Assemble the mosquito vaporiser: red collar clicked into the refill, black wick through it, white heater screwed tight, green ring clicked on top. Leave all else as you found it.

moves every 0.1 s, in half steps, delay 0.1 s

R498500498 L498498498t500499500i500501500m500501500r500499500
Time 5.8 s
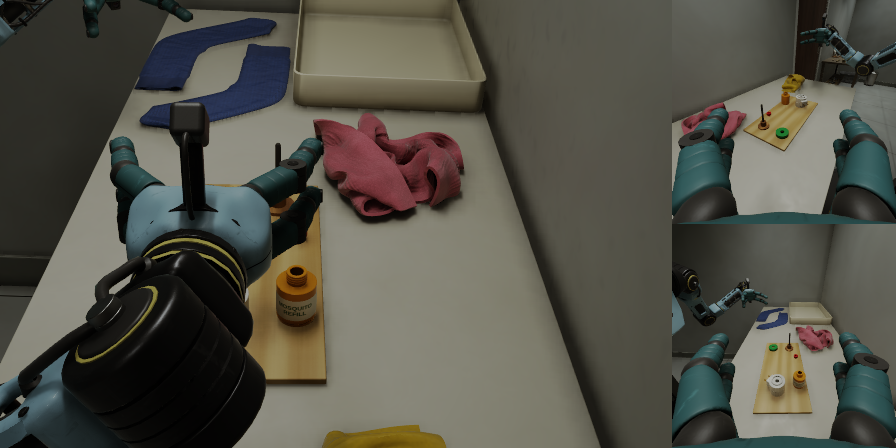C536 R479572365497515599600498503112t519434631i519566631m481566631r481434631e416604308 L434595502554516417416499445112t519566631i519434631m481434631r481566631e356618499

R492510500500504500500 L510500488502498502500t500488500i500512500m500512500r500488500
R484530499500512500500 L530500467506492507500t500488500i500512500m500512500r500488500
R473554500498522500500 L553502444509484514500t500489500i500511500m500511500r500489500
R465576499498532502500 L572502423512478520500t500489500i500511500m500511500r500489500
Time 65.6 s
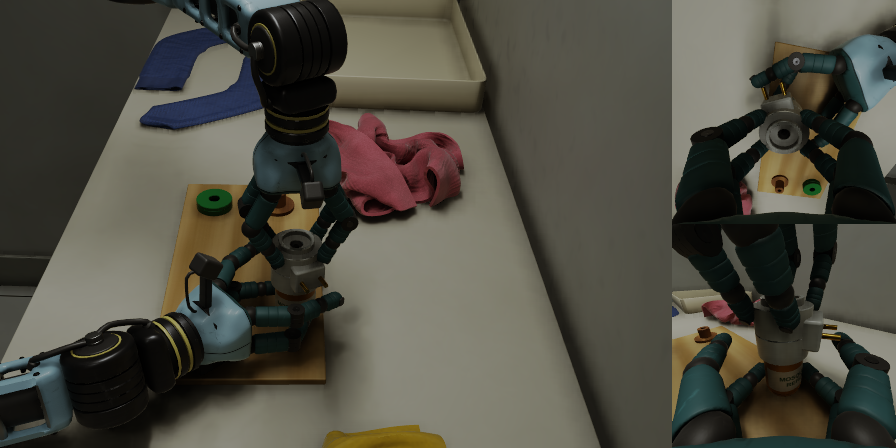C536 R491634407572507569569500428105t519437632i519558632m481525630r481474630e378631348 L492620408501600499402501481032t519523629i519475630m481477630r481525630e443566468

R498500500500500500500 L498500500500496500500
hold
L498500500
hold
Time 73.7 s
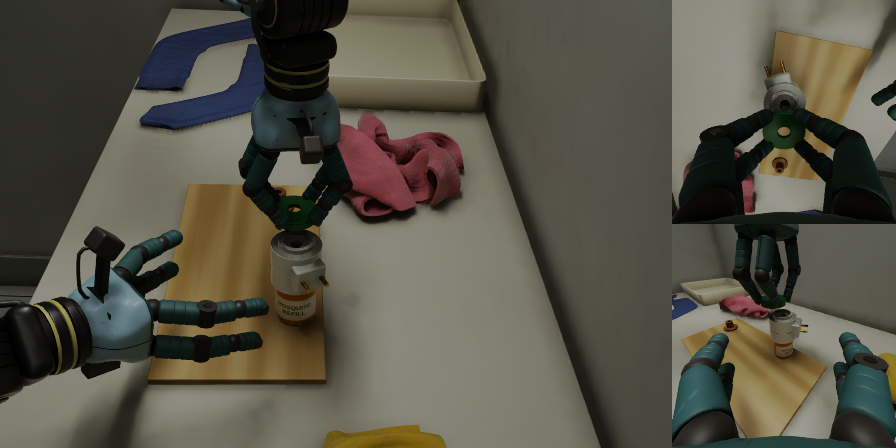C536 R472619388571521567569500427112t519434631i519566631m481566631r481434631e361630337 L491611413500600500402500480019t520517629i519481630m481481630r481519630e443562472

hold
Li501542471m501542471r501458471
Li501542471m501542471r501458471
Li501542471m501542471r501458471
Li501542471m501542471r501458471
Lt497474487i501542471m501542470r501458471
L498500498i502542471m501542470r502458471
L499502488i502542471m502542471r502458471
L503504475502500500500t498474487i502542471m502542471r502458471
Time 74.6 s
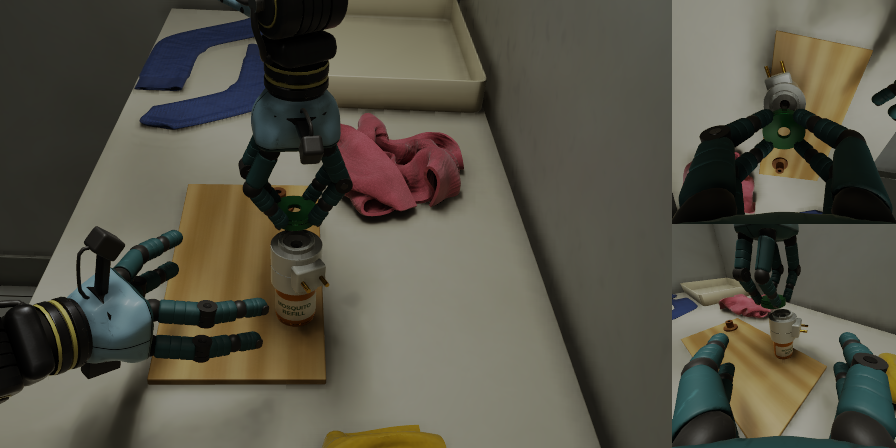C536 R472619388571521567569500427112t519434631i519566631m481566631r481434631e361630337 L491611413500600500402500480019t520517629i519482630m481481630r481519630e443562472

L504506472i502542471m502542471r502458471
L503506475i502542471m502542471r502458471
L499508486i502542471m502542471r502458471
L499510494i502542471m502542471r502458471
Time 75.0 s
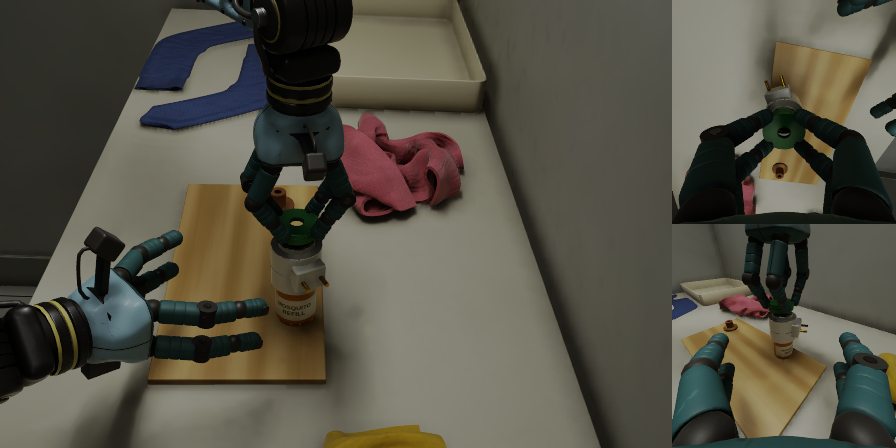C536 R472619388571521567569500427112t519434631i519566631m481566631r481434631e361630337 L492613408500600501402500480019t520517629i519482630m481481630r481519630e443562467

L498512498i502542471m502542471r502458471
L498512498i502542471m502542471r502458471
L498514500i502542471m502542471r502458471
L498514500i502542471m502542471r502458471
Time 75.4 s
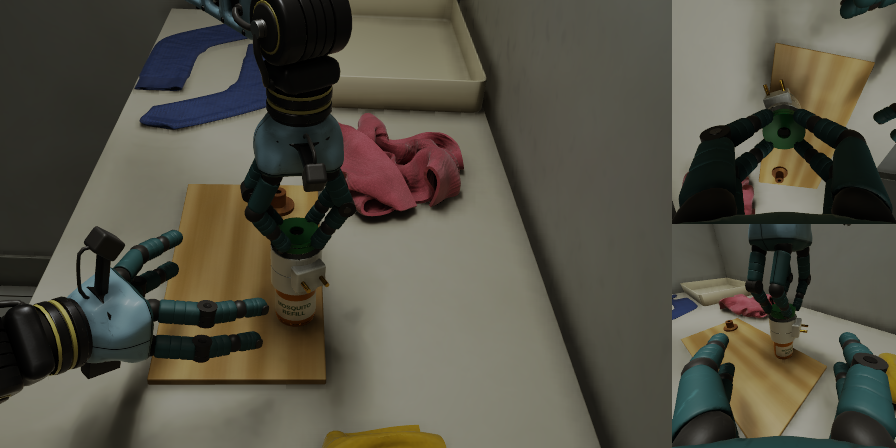C536 R472619388571521567569500427112t519434631i519566631m481566631r481434631e361630337 L492615407500600501402500480019t520517629i519482630m481481630r481519630e443564466

L498510500i502542471m502542471r502458471
Li502542471m502542471r502458471
Li502542471m502542471r502458471
Li502542471m502542471r502458471
Li502542471m502542471r502458471
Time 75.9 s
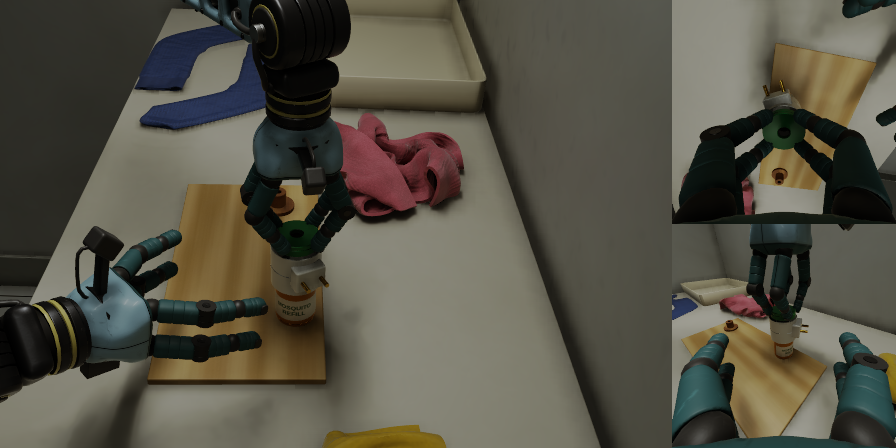C536 R471619388571521567569500427112t519434631i519566631m481566631r481434631e361630337 L492616407500600501402500480019t520517629i519482630m481481630r481519630e443564466

L498510500i502542471m502542471r502458471
L498514500i502542471m502542471r502458471
L498520500i502542471m502542471r502458471
L498524502i502542471m502542471r502458471
L498528502t499473485r500458472
L498530502
L500528500
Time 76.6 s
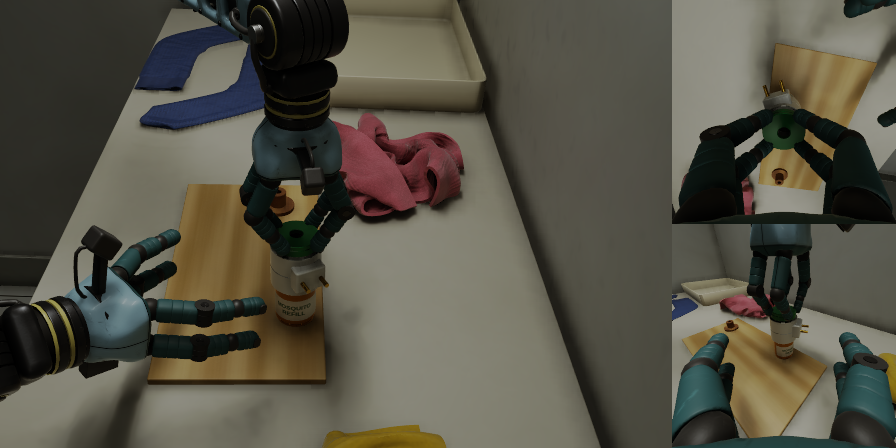C536 R471619388571521567569500427112t519434631i519566631m481566631r481434631e361630337 L492616407501600501402501480019t520517629i519482630m481481630r481519630e443564466

L500514500
L500500500
L500498500
L498498500
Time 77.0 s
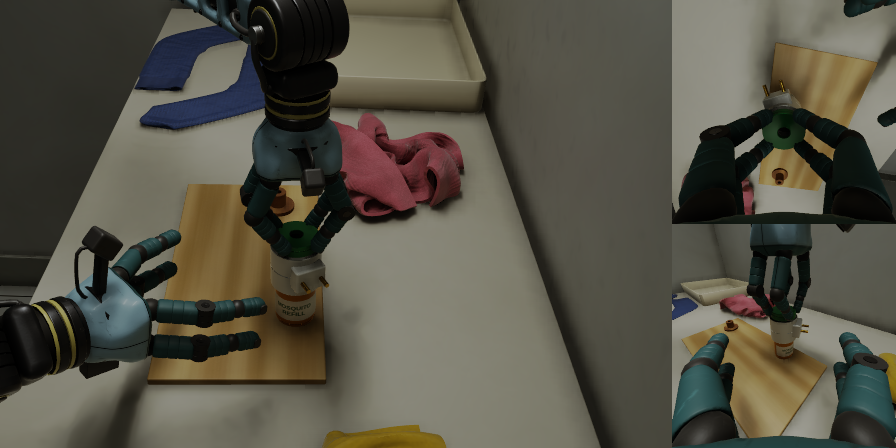C536 R472619388571521567569500427112t519434631i519566631m481566631r481434631e361630337 L492616408500600501402500480018t520516628i519481630m481481630r481519630e443564466

hold
hold
hold
Lt499479490i500534481m500534481r500466481
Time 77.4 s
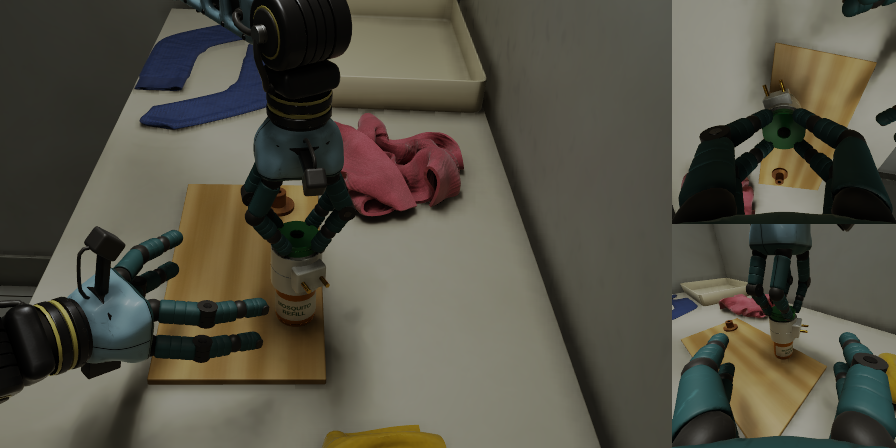C536 R472619388571521567569500427112t519434631i519566631m481566631r481434631e361630337 L492616408500600501402500480019t521516629i519481630m481481630r481519630e443564466

L498498500t499493498i500513496m500513496r500487496
Lt500501500i500499500m500499500r500501500
L498494500t500503500i500497500m500497500r500503500
L498474500500500498500t500504500i500496500m500496500r500504500
L494448501499500494500t499519501i500482500m500483500r500517500
L485426507495500485500t498525501i500476500m500477500r500523500
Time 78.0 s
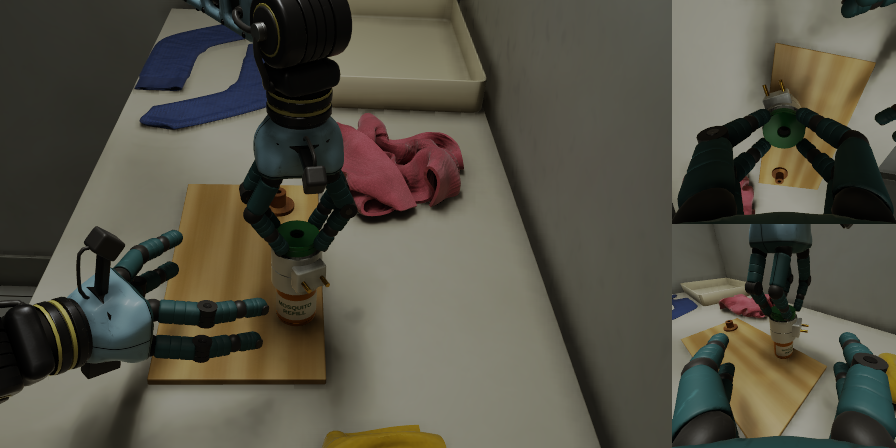C536 R472619388571521567569500427112t519434631i519566631m481566631r481434631e361630337 L492615407500600501402500480026t521520629i519478631m481477631r481523630e443563466

L476418511489500478500t498518501i500482500m500483500r500517500
L459422519486500472500i500492500m500492500
L444432526485500470500
L433444531486500472500
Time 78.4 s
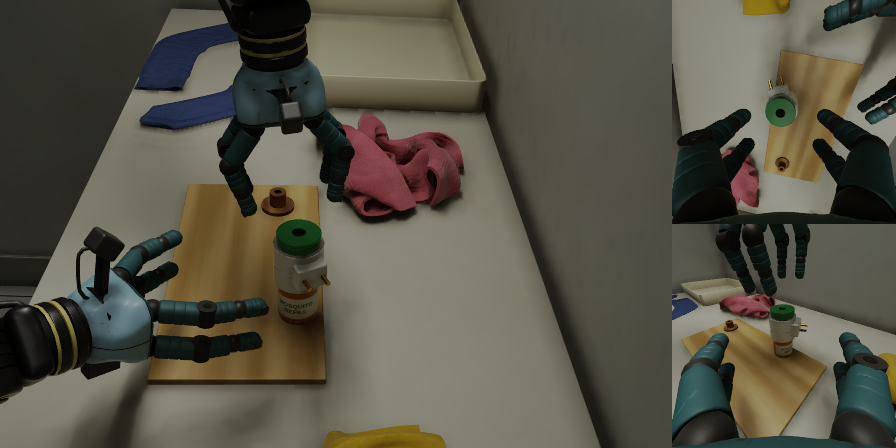C536 R472619388571521567569500428112t519434631i519566631m481566631r481434631e361630336 L489601409512599496403511480069t519543631i519457631m481458631r481542631e442558476

L433454531488500474500
L446468524492500481500
L463478516494500489500
L479490509497500497500
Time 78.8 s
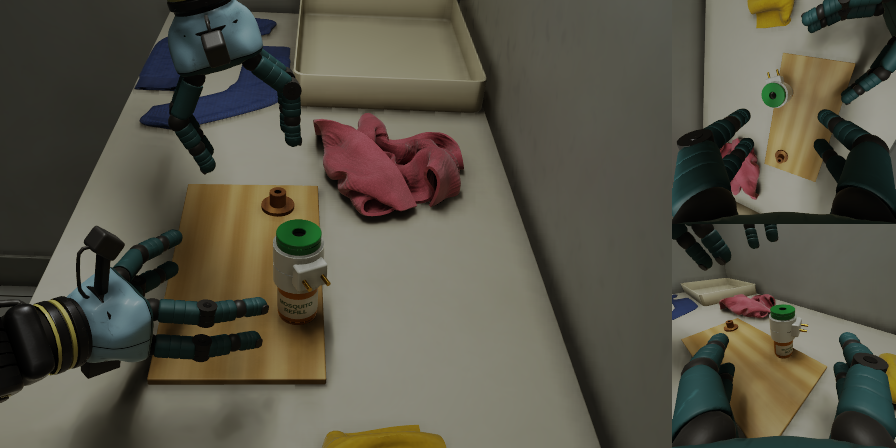C536 R472619388571521567569500428112t519434631i519566631m481566631r481434631e361630336 L478592414530595488406527478069t519543631i519457631m481457631r481543631e436555492

L491496504
hold
L498500500500500500500
hold
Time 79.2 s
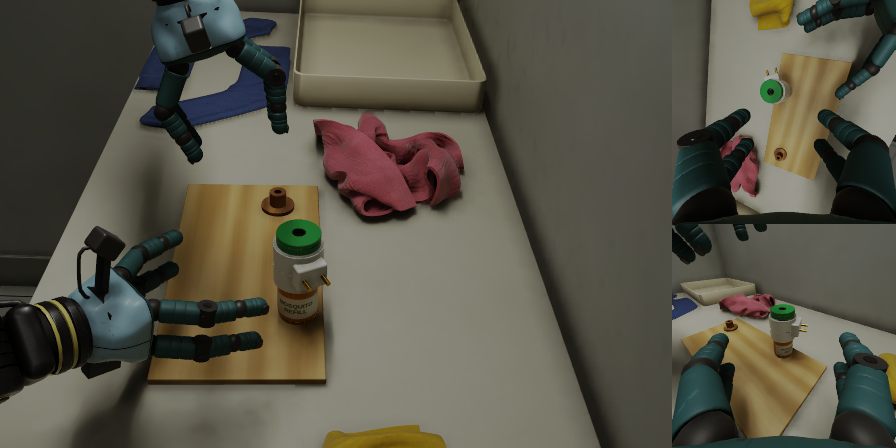C536 R472619388571521567569500427112t519434631i519566631m481566631r481434631e361630337 L476591415531594487406528478069t519543631i519457631m481457631r481543631e435555493

hold
hold
hold
L498498498
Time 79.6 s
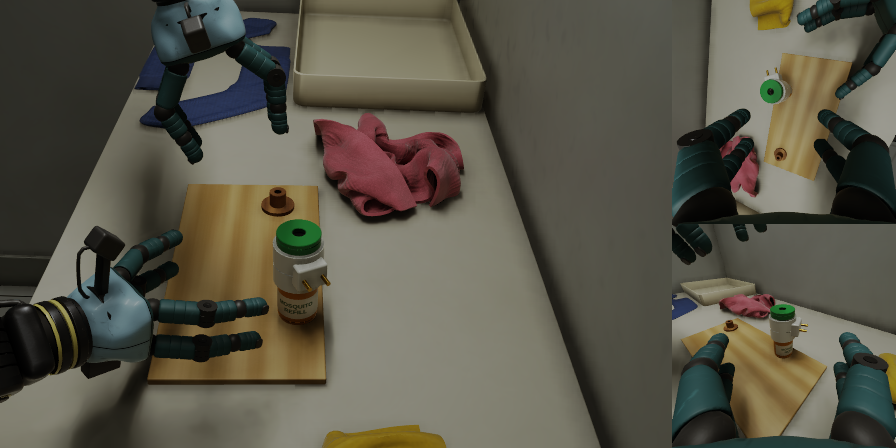C536 R472619388571521567569500427112t519434631i519566631m481566631r481434631e361630337 L476591415531594487406528478069t519543631i519457631m481457631r481543631e435555493

hold
hold
hold
hold
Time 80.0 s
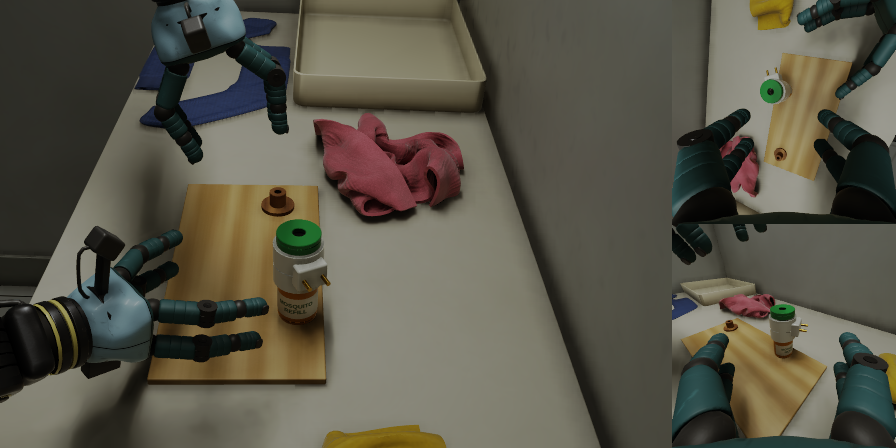C536 R472619388571521567569500427112t519434631i519566631m481566631r481434631e361630337 L476591415531594487406528478069t519543631i519457631m481457631r481543631e435555493

done
